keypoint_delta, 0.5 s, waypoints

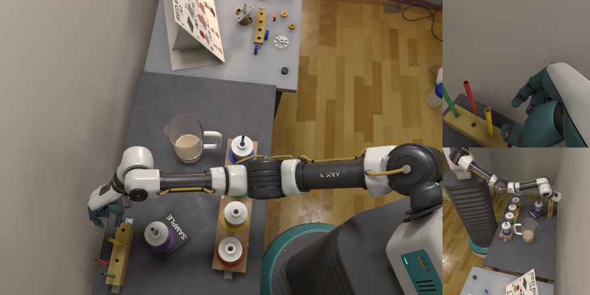R -304 1089 195, 2 87 -50, -100 0 -4, 14, tips 15 26 124, 15 67 125, 6 44 74, -10 40 66, -22 39 60. Base. Camera 1275, 0 93 36, 100 0 0

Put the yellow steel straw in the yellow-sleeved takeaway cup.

R502524468493501499507501500t500505500i500495500m500500499r500500499l500500500 B500500500
